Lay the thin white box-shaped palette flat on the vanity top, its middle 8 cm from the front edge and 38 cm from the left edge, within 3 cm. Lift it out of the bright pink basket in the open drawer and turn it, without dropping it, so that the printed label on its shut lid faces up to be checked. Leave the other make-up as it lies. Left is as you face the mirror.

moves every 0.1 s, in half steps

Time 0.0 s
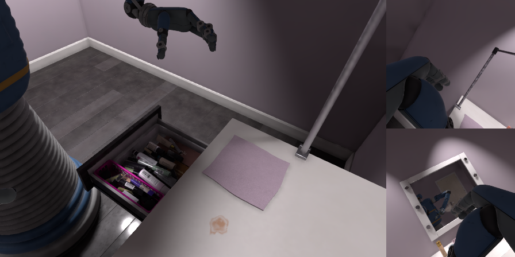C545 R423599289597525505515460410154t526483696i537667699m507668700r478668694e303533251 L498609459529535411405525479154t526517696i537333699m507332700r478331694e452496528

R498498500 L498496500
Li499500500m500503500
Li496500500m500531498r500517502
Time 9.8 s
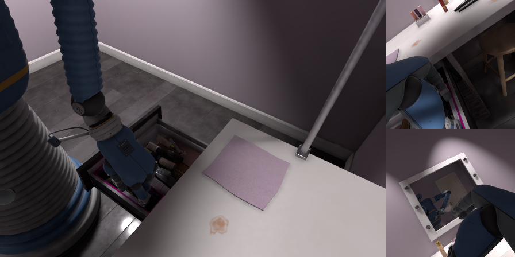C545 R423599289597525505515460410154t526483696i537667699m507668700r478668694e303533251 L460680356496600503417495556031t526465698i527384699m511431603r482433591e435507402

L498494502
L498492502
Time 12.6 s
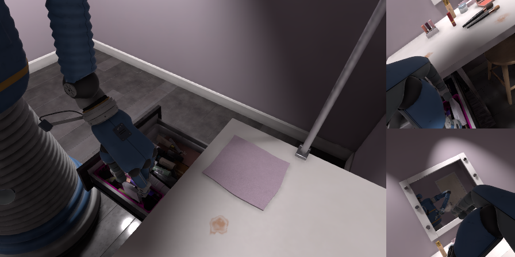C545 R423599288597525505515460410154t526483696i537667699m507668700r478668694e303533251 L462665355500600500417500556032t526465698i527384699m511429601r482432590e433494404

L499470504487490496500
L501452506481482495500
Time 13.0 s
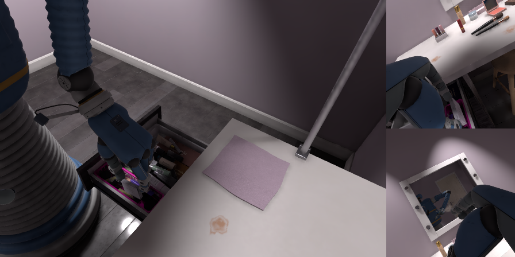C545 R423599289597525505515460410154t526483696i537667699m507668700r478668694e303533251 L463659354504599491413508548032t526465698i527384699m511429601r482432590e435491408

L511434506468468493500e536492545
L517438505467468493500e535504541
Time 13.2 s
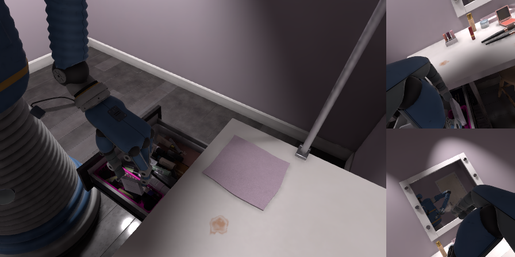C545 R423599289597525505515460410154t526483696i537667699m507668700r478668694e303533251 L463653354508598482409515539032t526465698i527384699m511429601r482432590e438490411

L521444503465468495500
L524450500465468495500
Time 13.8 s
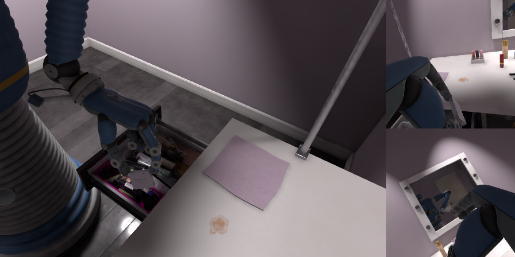C545 R423599289597525505515460410154t526483696i537667699m507668700r478668694e303533251 L471641352522588458404526505032t526465698i527384699m511429601r482432590e445494418

L538480494463468496500
L539488492463468496500
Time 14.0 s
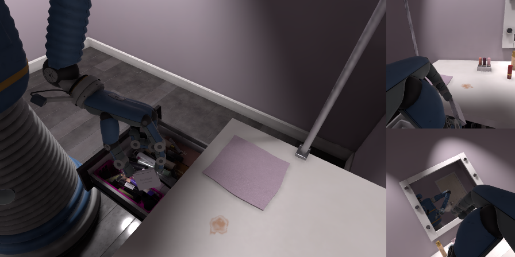C545 R423599289597525505515460410154t526483696i537667699m507668700r478668694e303533251 L474639351527583451404528493032t526465698i527384699m511429601r482432590e447498420

L541492489463466496500
L541500489463468496500
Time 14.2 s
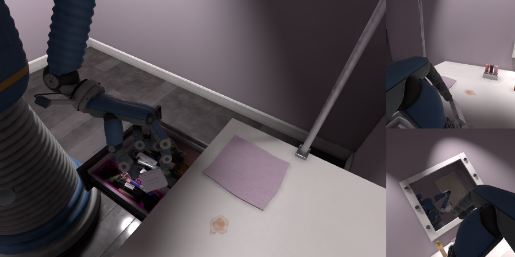C545 R423599289597525505515460410154t526483696i537667699m507668700r478668694e303533251 L478638350534577446406527481032t526465698i527384699m511429601r482432590e449503421

L541504487463468496500
L541510487463468496500
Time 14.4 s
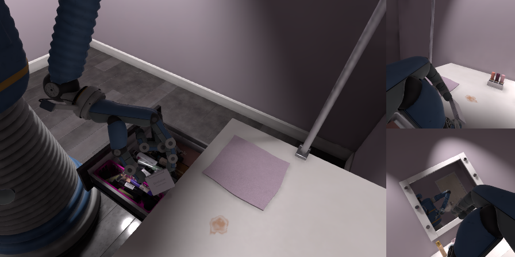C545 R423599289597525505515460410154t526483696i537667699m507668700r478668694e303533251 L482638348540571441409526469032t526465698i527384699m511429601r482432590e450509421

L540514485463468498500
L540518485463466498500
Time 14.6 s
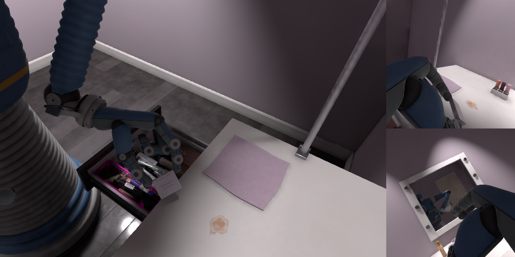C545 R423599289597525505515460410154t526483696i537667699m507668700r478668694e303533251 L486639346546564438412522457032t526465698i527384699m511429601r482432590e451516421

L540524483464466500500
L536528484465468499500
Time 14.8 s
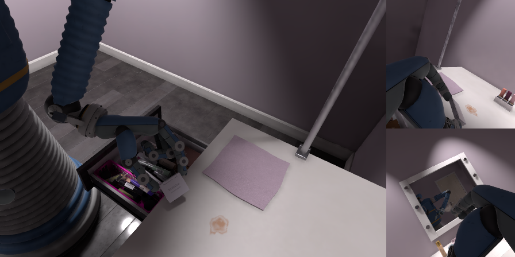C545 R423599289597525505515460410154t526483696i537667699m507668700r478668694e303533251 L490640345553557437417517446032t526465698i527384699m511429601r482432590e451523420

L534532482465468499500
L530534483467470499500
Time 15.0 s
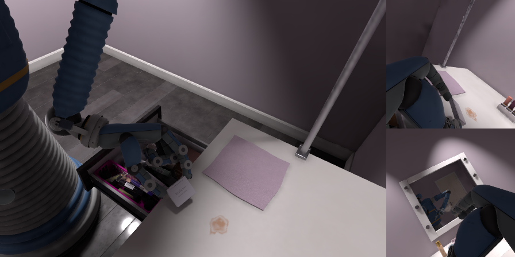C545 R423599288597525505515460410154t526483696i537667699m507668700r478668694e303533251 L494643343559551437423512437032t526465698i527384699m511429601r482432590e450531419

L526536484468470501500
L518532487474474502500
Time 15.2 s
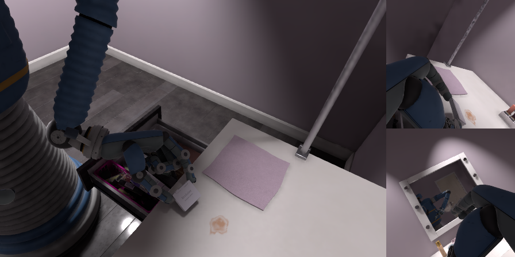C545 R423599288597525505515460410154t526483696i537667699m507668700r478668694e303533251 L497646341565545439430505429032t526465698i527384699m511429601r482432590e448538418

L513528490480480501500
L505526495486490500500
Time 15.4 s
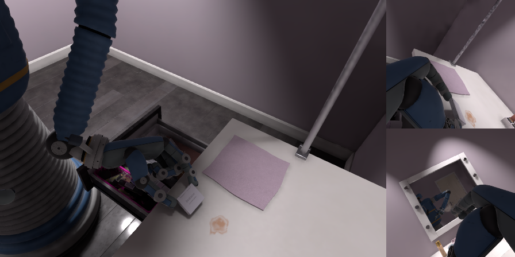C545 R423599288597525505515460410154t526483696i537667699m507668700r478668694e303533251 L498649340569541441435500424032t526465698i527384699m511429601r482432590e446543417

L502526500491496497500
L498522500
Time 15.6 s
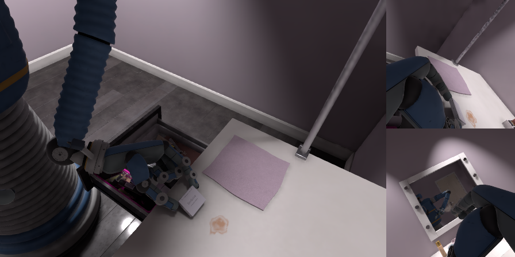C545 R423599288597525505515460410154t526483696i537667699m507668700r478668694e303533251 L499651340571538441437498423032t526465698i527384699m511429601r482432590e445547416

L498518502498502498500
L498510502
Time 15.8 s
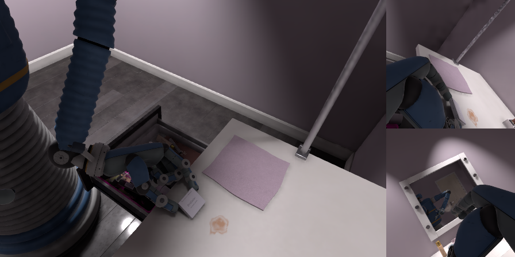C545 R423599289597525505515460410154t526483696i537667699m507668700r478668694e303533251 L499653340571537440437498423032t526465698i527384699m511429601r482432590e444549416

hold
L498502502
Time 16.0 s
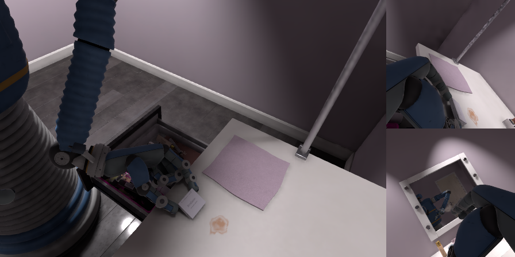C545 R423599289597525505515460410154t526483696i537667699m507668700r478668694e303533251 L499654340571537440436498423032t526465698i527384699m511429601r482432590e444550416

hold
hold
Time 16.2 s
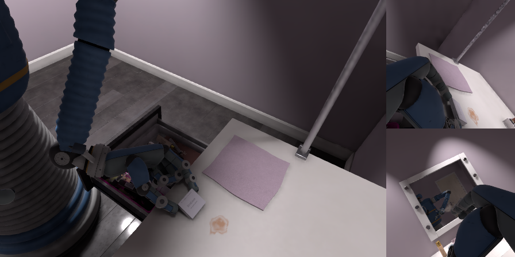C545 R423599289597525505515460410154t526483696i537667699m507668700r478668694e303533251 L499654340571537440436498423032t526465698i527384699m511429601r482432590e444550416

hold
Lt501492499i501508499m500499500
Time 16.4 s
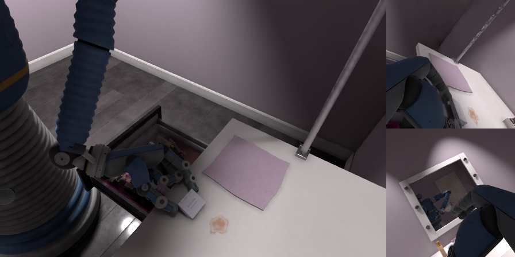C545 R423599288597525505515460410154t526483696i537667699m507668700r478668694e303533251 L499654340571537440436498423032t526465698i527384699m511429601r482432590e444550416

Lt500497500i500503500m500499500
Lt500501500i500499500m500501500
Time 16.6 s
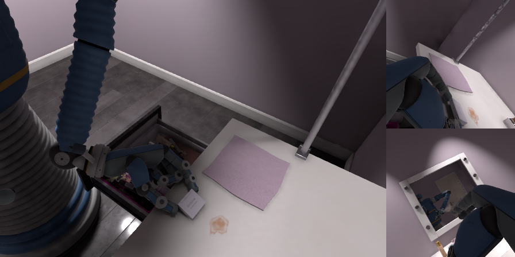C545 R423599288597525505515460410154t526483696i537667699m507668700r478668694e303533251 L499654340571537440436498423033t526465698i527384700m511428601r482432590e444550416

Lt500502500i500498500m500501500
Lt500503500i500497500
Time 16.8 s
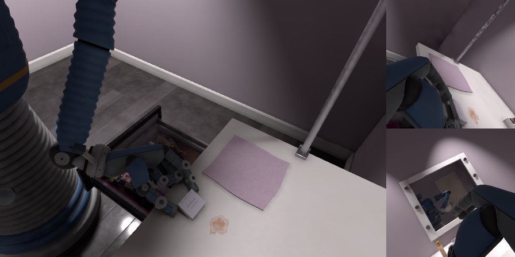C545 R423599288597525505515460410154t526483696i537667699m507668700r478668694e303533251 L499654340571537440436498423035t526467698i527382700m511429601r482432590e444550416

Lt500504500i500496500
Lt501506500i500495500m500501508r500502507
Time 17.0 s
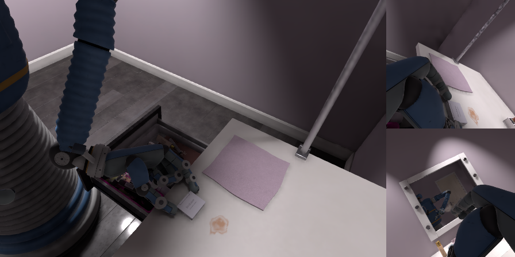C545 R423599288597525505515460410154t526483696i537667699m507668700r478668694e303533251 L499654340571537440436498423037t526468698i527381700m511429601r482432590e444550416

Li500497500m500501509r500504510
Lm500500510r500504511
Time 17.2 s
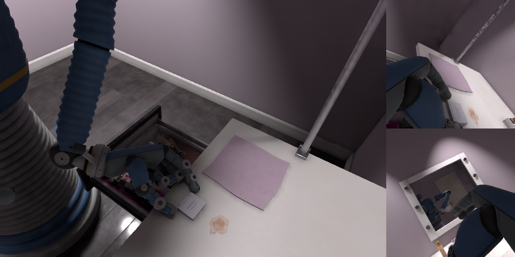C545 R423599289597525505515460410154t526483696i537667699m507668700r478668694e303533251 L499654340571537440436498423042t526472698i526378700m511430608r482434596e444550416

Lm500500510r500501509
L499494504m500500509r500500506
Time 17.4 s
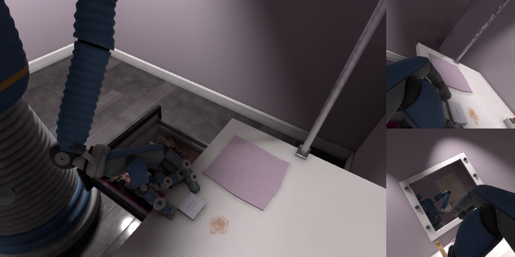C545 R423599289597525505515460410154t526483696i537667699m507668700r478668694e303533251 L499654340571537440436498423043t527473698i526378700m511430611r482436601e444550416

L491486509
L484474517r500500502
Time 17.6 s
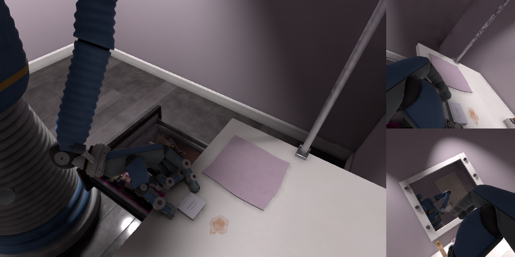C545 R423599288597525505515460410154t526483696i537667699m507668700r478668694e303533251 L499654340571537440436498423043t527473698i527378700m511430618r482435605e444549416

L472454527503500506500
L461436535508500509500m500500501
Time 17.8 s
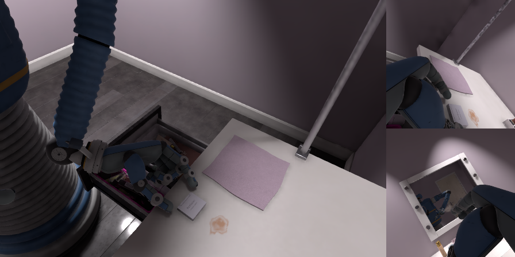C545 R423599288597525505515460410154t526483696i537667699m507668700r478668694e303533251 L496651342570538440436497423043t527473698i527378700m511430619r482435606e446546417

L454420540512500512500
L452420542514498514500
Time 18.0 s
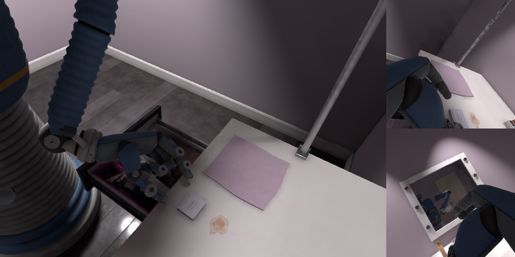C545 R423599289597525505515460410154t526483696i537667699m507668700r478668694e303533251 L494647344569541441436497423043t527473698i527378700m511430619r482435606e449539419

L461430535512498514500
L472448527510498511500
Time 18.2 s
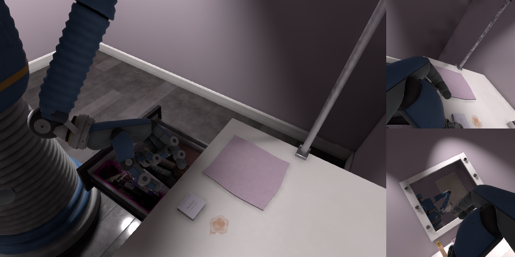C545 R423599289597525505515460410154t526483696i537667699m507668700r478668694e303533251 L489640348567547443436498423043t527473698i527378700m511430620r482435606e451531422

L484470515
L493486509502500502500
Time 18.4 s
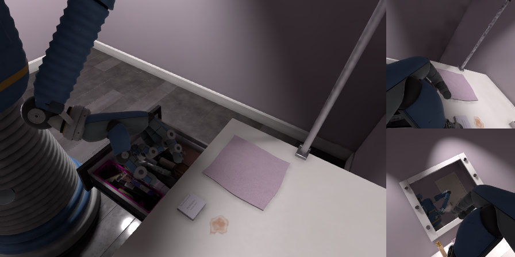C545 R423599289597525505515460410154t526483696i537667699m507668700r478668694e303533251 L486636350565551445436498423043t527473698i527378700m511430620r482435606e452527423

hold
hold
